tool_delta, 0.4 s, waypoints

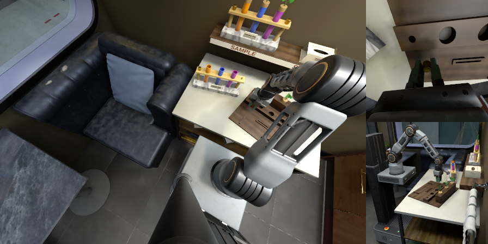R 415 633 360, 0 100 0, 79 0 -61, 18. Base. Camera 701, 0 93 37, 100 0 0

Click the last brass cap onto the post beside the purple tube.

R552414435500499478495 B500500500
